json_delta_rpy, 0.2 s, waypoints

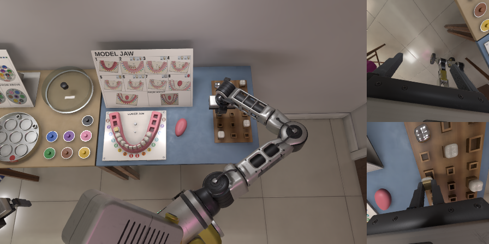R 313 -485 76, 0 0 -100, -60 -80 0, 17. L 414 375 259, 0 0 -100, 0 -100 0, 110. Base. Camera 60 -99 1207, 26 -19 -95, -61 -79 -1

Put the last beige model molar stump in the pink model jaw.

{"right": {"position": {"x": 14.4, "y": 31.8, "z": 35.0}, "rotation": {"roll": 0.0, "pitch": 0.0, "yaw": -2.0}, "grip": 0.00}, "left": {"position": {"x": 0.1, "y": 0.2, "z": -0.1}}, "base": {"forward": -0.2, "left": 0.0, "turn_left": 0.0}}
